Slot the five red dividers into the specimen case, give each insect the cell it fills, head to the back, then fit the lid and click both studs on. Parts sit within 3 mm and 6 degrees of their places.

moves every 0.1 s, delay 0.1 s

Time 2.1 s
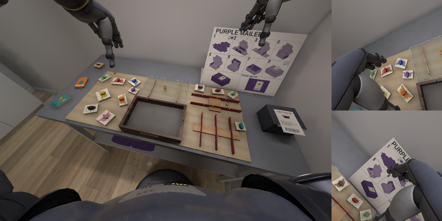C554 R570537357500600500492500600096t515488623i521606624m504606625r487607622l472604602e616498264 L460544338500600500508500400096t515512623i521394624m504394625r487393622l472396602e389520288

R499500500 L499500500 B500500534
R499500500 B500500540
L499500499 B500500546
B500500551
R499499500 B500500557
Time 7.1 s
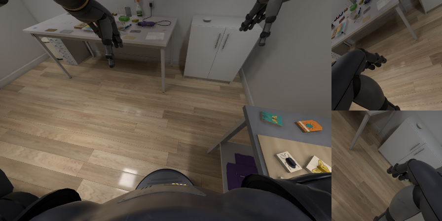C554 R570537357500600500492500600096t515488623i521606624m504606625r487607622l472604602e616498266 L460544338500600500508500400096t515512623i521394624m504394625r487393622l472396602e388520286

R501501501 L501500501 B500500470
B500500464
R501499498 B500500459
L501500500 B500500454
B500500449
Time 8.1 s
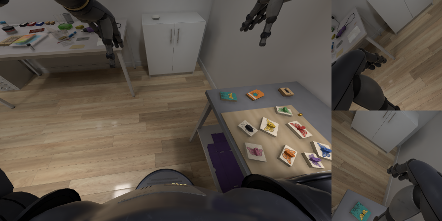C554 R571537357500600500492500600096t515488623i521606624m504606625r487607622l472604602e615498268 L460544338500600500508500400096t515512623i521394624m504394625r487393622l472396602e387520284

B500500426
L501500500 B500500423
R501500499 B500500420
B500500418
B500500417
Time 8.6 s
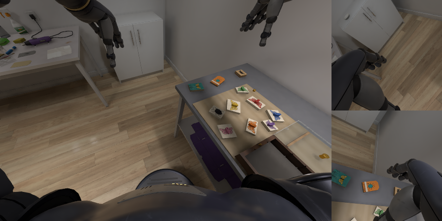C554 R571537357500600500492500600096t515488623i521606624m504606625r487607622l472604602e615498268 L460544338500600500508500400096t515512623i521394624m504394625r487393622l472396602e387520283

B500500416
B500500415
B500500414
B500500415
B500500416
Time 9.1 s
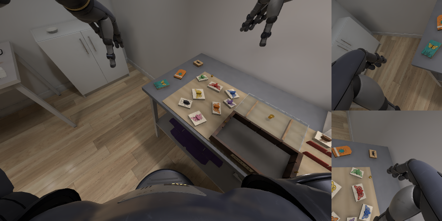C554 R571537356500600500492500600096t515488623i521606624m504606625r487607622l472604602e615498268 L460544338500600500508500400096t515512623i521394624m504394625r487393622l472396602e387520283

B500500416
B500500417
B500500420
B500500423
B500500425
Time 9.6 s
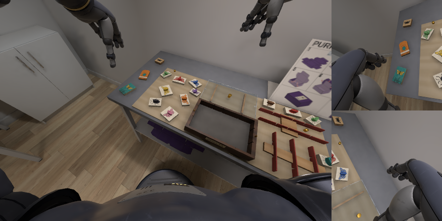C554 R571537356500600500492500600096t515488623i521606624m504606625r487607622l472604602e615498268 L460544338500600500508500400096t515512623i521394624m504394625r487393622l472396602e387520284

B500500428
B500500431
B500500435
R499500500 B500500439
B500500444
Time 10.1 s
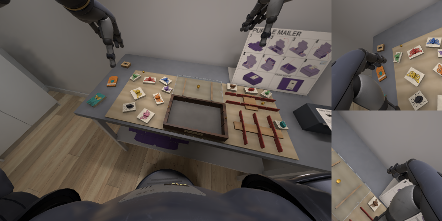C554 R571537356500600500492500600096t515488623i521606624m504606625r487607622l472604602e615498267 L460544338500600500508500400096t515512623i521394624m504394625r487393622l472396602e388520284

B500500448
L499500499 B500500453
R499499500 B500500459
B500500464
L499500500 B500500469
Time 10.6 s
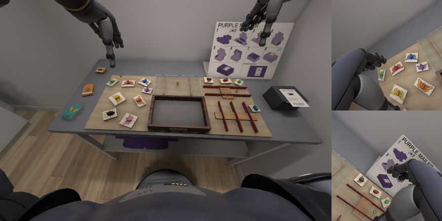C554 R571537357500600500492500600096t515488623i521606624m504606625r487607622l472604602e616498267 L460544338500600500508500400096t515512623i521394624m504394625r487393622l472396602e388520285

R499500500 B500500475
L499500500 B500500481
B500500487
R499500500 B500500493
L499500500
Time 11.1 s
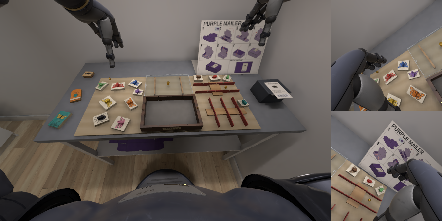C554 R571537357500600500492500600096t515488623i521606624m504606625r487607622l472604602e616498265 L460544338500600500508500400096t515512623i521394624m504394625r487393622l472396602e389520287

hold
hold
hold
hold
R500495500e500495500 L500495500e500495500
R500487500e500488500 L500487500e500487500
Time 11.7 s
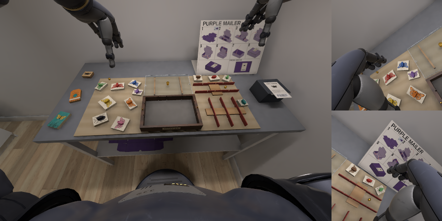C554 R570537357500600500492500600096t515488623i521606624m504606625r487607622l472604602e616498265 L460544338500600500508500400096t515512623i521394624m504394625r487393622l472396602e389520287

R500480500e500481500 L500480499e500481500
R500478499e500479500 L500478499e500479500
R500479499e500479500 L500480500e500479500
R500485500e501483500 L500485500e500484500
Le499492500
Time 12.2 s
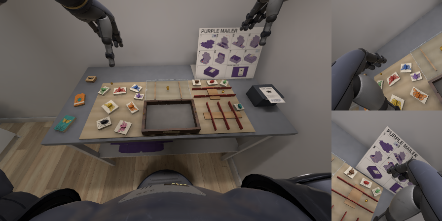C554 R570537357500600500492500600096t515488623i521606624m504606625r487607622l472604602e616499265 L460543338500600500508500400096t515512623i521394624m504394625r487393622l472396602e389521287

R500499500
R500500500
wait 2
L500499500
Li499500500m500507500r500502500
Li497500500m500533494r500520501l501508504
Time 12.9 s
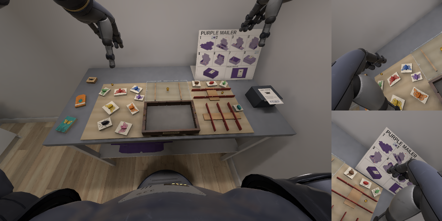C554 R570537357500600500492500600096t515488623i521606624m504606625r487607622l472604602e616498265 L460544338500600500508500400096t515512623i521394624m504394625r487393622l472396602e389520287

Li495500500m501555473r501552487l503537506
Lm502549457r502561457l507561486
Li497500500m502525462r502539448l506551460
Lm501507480r502512463l504524457
Lm500502493r501501489l500503472
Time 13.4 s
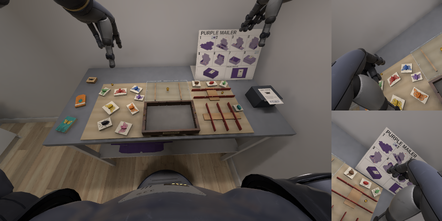C554 R570537357500600500492500600096t515488623i521606624m504606625r487607622l472604602e616498265 L460544338500600500508500400072t515512623i516396624m506455584r489460581l478458588e389520287

Lm500500495r500500498l500500492
Lm500500496r500500498l501500498
Rr500499500 Ll500500498
Ri501500500m501500500r500480501l501492504 Lr500500498l500500498
Ri502500500m502500500r501448487l503463506
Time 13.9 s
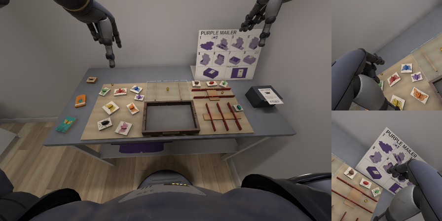C554 R570537357500600500492500600096t515488623i521606624m504606625r487606622l472604602e616498265 L460544338500600500508500400072t515512623i515395624m506456574r490460568l479462561e389520287

Ri502500500r502439457l507439486 Ll500499499
Rr502461448l506449460
Rr502488463l504476457
Rr501499489
Rr500500498 Lr500500499
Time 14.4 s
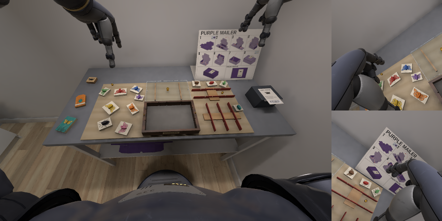C554 R570537357500600500492500600096t515488623i523606624m506606625r490540571l479538571e616498265 L460544338500600500508500400072t515512623i515395624m506457574r490460567l478461559e389520287

Rr500500498
R503500500r500501497l500500498
R510499500501502500500r500500498
R520499500502504500500r500500499l500500498
R531500499503505500500r500500499
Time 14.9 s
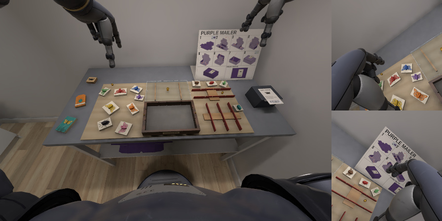C554 R573537357500600501493499600096t515488623i523606624m506606625r490540567l479538562e617499264 L460544338500600500508500400072t515512623i515395624m506457574r490460566l478461559e389520287

R541502497504507500500l500500498
R548505496504509501500
R552509495503509501500l500501499
R555515494503510501500e520530482
R554522494503510501500e520536482
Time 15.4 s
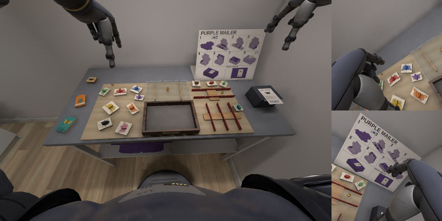C554 R595539356499600507507493600096t515488623i523606624m506606625r490540566l478539560e627510257 L460544338500600500508500400072t515512623i515395624m506457574r490460566l478461559e389520287

R551530494502509501500e519542486
R545538496501508502500e517548492
R535544500501506502500e514552497
R523548505500504502500e510555504
R512548510499502502500e505556512
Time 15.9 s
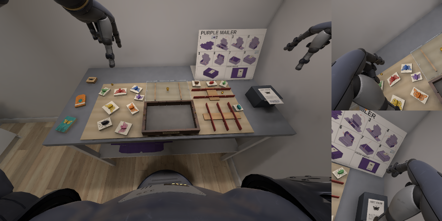C554 R621557354496599511523490597096t515488623i523606624m506606625r490540566l478539560e637534250 L460544338500600500508500400072t515512623i515395624m506457574r490460566l478461559e389520287

R503546514498500502500e500554519
R495544517496498502500
R484539522497496501500
R475537525497494501500
R467531526497493500500e480538537
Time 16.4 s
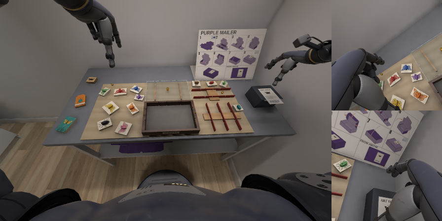C554 R620581363491599507522495597096t515488623i523606624m506606625r490540566l478539560e635563262 L460544338500600500508500400072t515512623i515395624m506457574r490460566l478461559e389520287

R462524527497492499500e477533538
R458518526498491497500e476524537
R457512524499491497500e475518536
R459507522499492497500e476514531
R462503519500493496500e477510528
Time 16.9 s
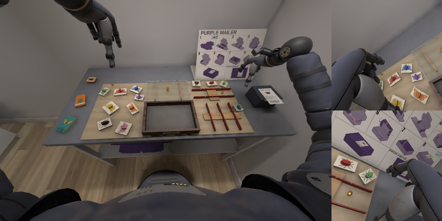C554 R600594376493600501506500600096t515488623i523606624m506606625r490540566l478539560e623579282 L460544338500600500508500400072t515512623i515395624m506457574r490460566l478461559e389520287

R466500515500494496500
R472499512500495497500
R479498509500496498500
R486498505501497499500
R493499502501498499500
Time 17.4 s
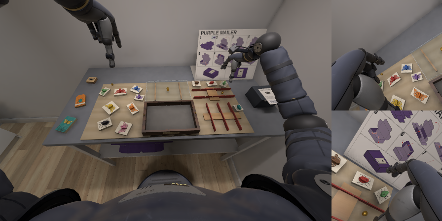C554 R583594384499600499495501600096t515488623i523606624m506606625r490540566l478539560e612582294 L460544338500600500508500400072t515512623i515395624m506457574r490460566l478461559e389520287

hold
R499500500
hold
hold
R500508500t500507501i500489501m500492500 Lt500493501i500512501
R500517500t500512501i500485501m500488500 Lt500488501i500516501
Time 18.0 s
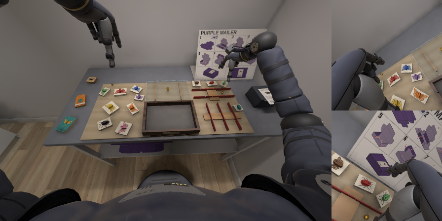C554 R581594385500600500494500600096t515488623i523605625m506606625r490540566l478539560e612582295 L460544338500600500508500400071t515512623i515396624m506457574r490460566l478461559e389520287

R501526500t500513501i500487500m500488500 Lt500487501i500514501
R501532501t500512500i501489500m500488500 Lt500487500i500513500
R501535501t500513500i501488500m500488500 Lt500487500i500513500
R500532500500501501500t500512500i500488500m500488500 Lt500487500i500511500
R500524500t500512500i500488500m500488500 Lt500488500i500512500
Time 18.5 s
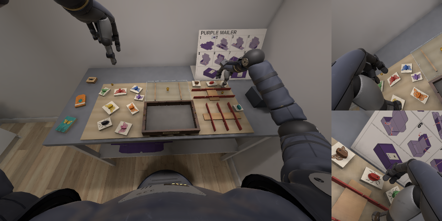C554 R581610385500600500494500600059t515509624i524581625m506585625r490540566l478539560e612587291 L460544338500600500508500400037t515491624i515421625m506457574r490460566l478461559e389520287

R500516500500500500500t500510500i500488500m500488500 Lt500490500i500510500
R499508500t500509500i500488500m501488500 Lt500491500i500505500
R499502500t500509500i500494500m501488500 Lt500501500
Rt500510500i500495500m500495500 Lt501494499i501510498m500500499r500499499
Rt500502500i500499500m500498500 Lt500497500i500502500m500500501r500499500
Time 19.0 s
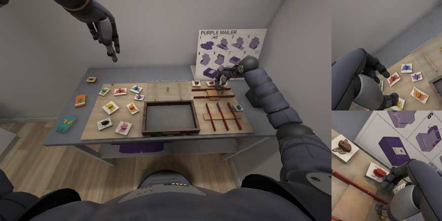C554 R581617385500600500494500600026t515524625i524565626m507566626r490540566l478539560e611590289 L460544338500600500508500400021t515480624i515431625m506457574r490460566l478461559e389520287

Rt501506498i499494498m500495498r500500499l501500499 Lt500496500m500500501
Rt500503500i500499500m500497500r499500500l501500500 Lt500495499i500503499m500499500
Rt500507498i500497499m500497499r500500499 Lt501486497i502515496m500500497r500500498l501500498
R501499500t501515496i499494498m499495498r500500497l500500498 Lt500498500i500502500m500500499r500501500l501500500
Rt500501500i499500500m500499500r500500501l500499500 Lt499504501i499493502m500500501
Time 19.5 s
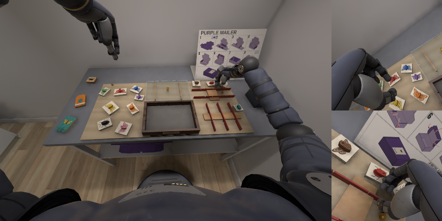C554 R581616385500600500494500600013t515533623i524561624m506562624r490540565l479539559e611590289 L460544338500600500508500400003t516467623i517443623m506456573r490459565l479461558e389520287

Rt500503499i500499500m500497499r500500499l500500499 Lr500500501
Rt499492503i501505502m500503502r500500502l500500501 Ll500500501
Ri501503501
R500504500t500500502i500498501m500497501
R500510500t500504500
